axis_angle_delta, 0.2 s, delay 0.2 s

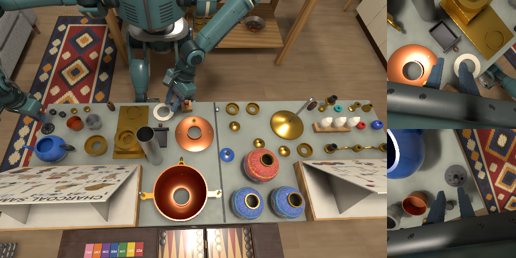R 451 -428 72, -1 1 -100, -26 -97 -1, 23. L 444 70 135, 29 -37 -88, -82 -58 -2, 29. Base. Camera 851 117 770, -43 4 -90, 5 100 2

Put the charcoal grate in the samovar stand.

right position: 0.6 -1.1 -1.0; rotation: -0.25 -0.95 -0.19 0.5
left position: -0.3 -1.2 -1.9; rotation: -0.18 -0.11 0.98 15.7
base: 0.0 0.0 0.0
